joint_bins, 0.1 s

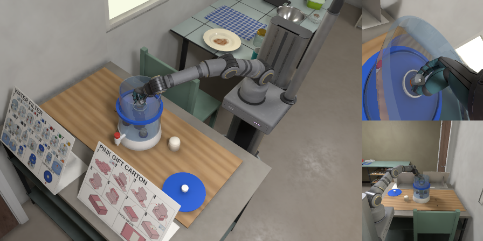R joints 19 57 -16 46 -24 69 82, 543 -345 232, 0 0 -100, -20 -98 0, 29, tips 13 17 104, 21 59 106, 6 59 105. Torso joints 577. Base. Camera 1317 350 1317, -57 -34 -75, -61 78 11

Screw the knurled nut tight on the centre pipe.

135 113 136 152 125 97 99 119 128 125 128 128 133 128 128 132 128 128 128 128 128
